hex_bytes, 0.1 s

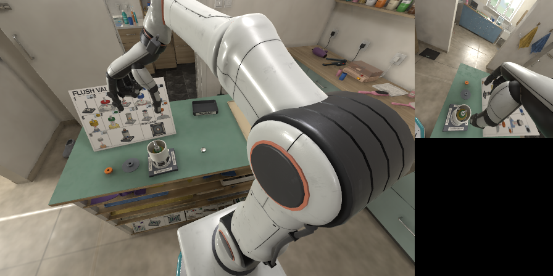R -225 316 417, -3 100 -9, -100 -3 6, 69, tips 21 5 177, 21 128 178, 9 62 105, -14 57 94, -30 55 84. Camera 647, 0 75 67, 100 0 0

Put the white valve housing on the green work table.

7DA7DB9318038188077EF800800800800800800800800800800800800800800800
